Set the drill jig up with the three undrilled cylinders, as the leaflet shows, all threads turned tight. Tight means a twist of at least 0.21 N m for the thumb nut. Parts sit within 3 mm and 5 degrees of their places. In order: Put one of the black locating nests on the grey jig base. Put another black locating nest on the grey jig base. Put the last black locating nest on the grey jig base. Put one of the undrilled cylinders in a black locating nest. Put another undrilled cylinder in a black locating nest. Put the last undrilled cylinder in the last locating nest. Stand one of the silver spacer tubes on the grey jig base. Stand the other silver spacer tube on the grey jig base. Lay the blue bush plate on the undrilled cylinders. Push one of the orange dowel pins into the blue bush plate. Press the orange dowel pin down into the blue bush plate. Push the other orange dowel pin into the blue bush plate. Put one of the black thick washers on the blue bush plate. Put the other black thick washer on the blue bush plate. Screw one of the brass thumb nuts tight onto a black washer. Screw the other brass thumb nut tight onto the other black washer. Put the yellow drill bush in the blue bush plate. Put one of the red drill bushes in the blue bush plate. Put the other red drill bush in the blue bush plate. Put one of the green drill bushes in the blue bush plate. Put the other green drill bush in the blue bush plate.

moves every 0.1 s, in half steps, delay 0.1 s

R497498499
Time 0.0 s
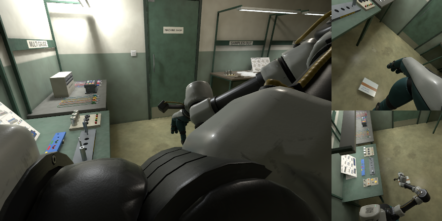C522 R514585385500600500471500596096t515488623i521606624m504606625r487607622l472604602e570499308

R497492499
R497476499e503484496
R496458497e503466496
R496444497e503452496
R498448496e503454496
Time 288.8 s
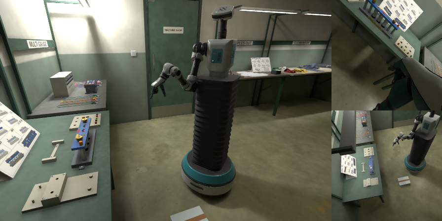C522 R485594548501600500410501456070t515487623i515602625m506544575r490540566l478539559e556589604

B500483505
B500490503
B501495501
B504494502
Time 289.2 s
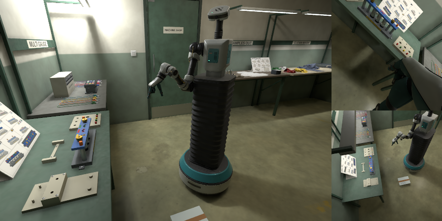C522 R480594550501600500411501455070t515487623i515602625m506544575r490540566l478539559e550589607

B509487505
B515477508
B521468510
B526461513
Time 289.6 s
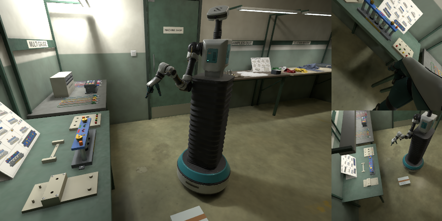C522 R475594548500600500411500454070t515487623i515602625m506544575r490540566l478539559e543589607

B529455515
B533450517
B536446518
B539442520
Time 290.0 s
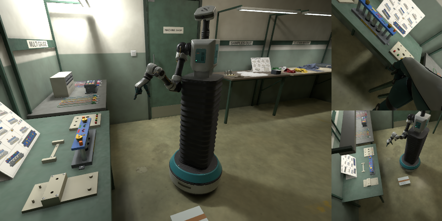C522 R454594542500600500413500450070t515487623i515602625m506544575r490540566l478539559e522589604

B539441520
B540440520
B539441520
B538442520
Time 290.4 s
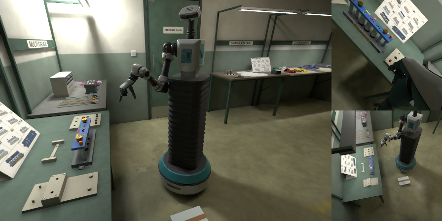C522 R428595533500600501416501445070t515487623i515602625m506544575r490540566l478539559e493589599

B536445519
B533451517
B529456515
B525462513
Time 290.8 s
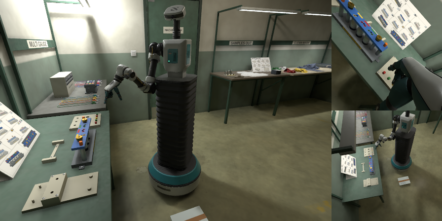C522 R406595523501600501419501441070t515487623i515602625m506544575r490540566l478539559e467589592

B520469510
B515478507
B510486505
B505493503
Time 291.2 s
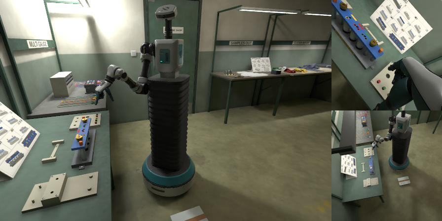C522 R395595518501600501421501439070t515487623i515602625m506544575r490540566l478539559e453589588

B506498502
B515499504
B527498507
B536496510
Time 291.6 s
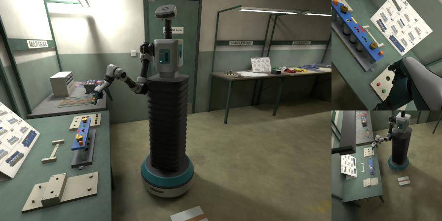C522 R395593515500600500422500438070t515487623i515602625m506544575r490540566l478539559e450589585

B540496511
B541496512
B537496511
B528497508
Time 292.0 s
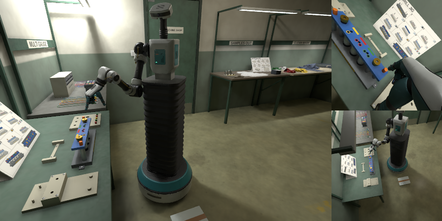C522 R388595494500600501424501435070t515487623i515602625m506544575r490540566l478539559e442589569

B517499505
B506500502
hold
hold
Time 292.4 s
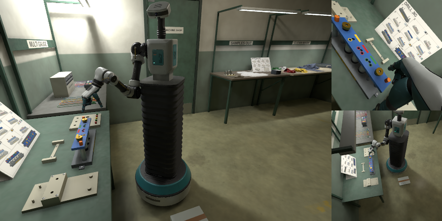C522 R387594488500600501425501434070t515487623i515602625m506544575r490540566l478539559e440590561

hold
hold
hold
hold
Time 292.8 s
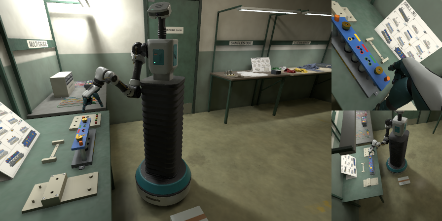C522 R387594489500600501425501434070t515487623i515602625m506544575r490540566l478539559e439589561

hold
hold
hold
hold
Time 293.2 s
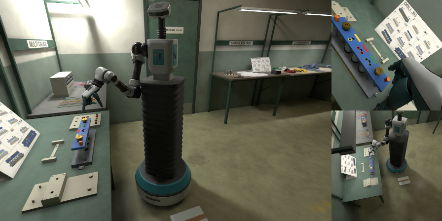C522 R387594488500600501425501434070t515487623i515602625m506544575r490540566l478539559e439589561

hold
R496506515500506500500t500512502i500493501
R490514534500510500500t500517501i500488500
R483524557500518500500t500514501
R477530571500522500500t500511500i500495499
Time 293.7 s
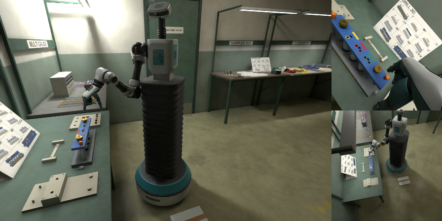C522 R386596491500600501422501437055t515498625i515594627m506544575r490540566l478539559e438590564

R473538585500526500500t500513500i500491500
R469542591501528502500t500512500i500488500
R470544593499530503500t500510500
R469544591500530500500t500509500i500488500
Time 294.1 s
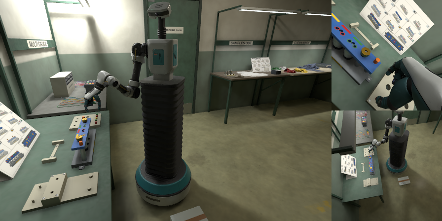C522 R380604507500600500413501451033t515514625i515581626m506544575r490540566l478539559e434594580

R470544593500530500500t500508500i500488500
R469544591500530500500t500499500i500498500
R472544583501528502500t501509498i501489498m500500498r500500499l501500499
R476542570500524500500t500504500i500497500m500500499r500500501l501500500
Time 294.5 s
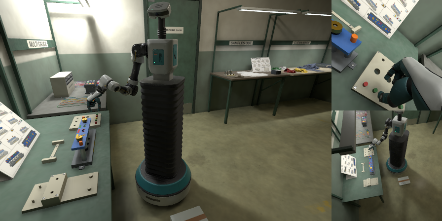C522 R374613525500600500405500469019t515522625i515570626m506543575r490540566l478539559e426594602

R486542545500518500500r500500501
R494538521t500509498i501491497r500500499l500500499
R499524503t499500500i499501500m500500501r500500499l500500501
R501508497l500500501
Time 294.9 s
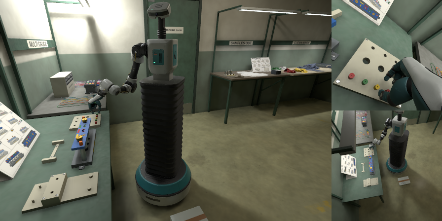C522 R370621535500600499402500481013t516527624i516566626m506543573r490540566l479539559e423591613

Rr500500501
hold
hold
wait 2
R503498496
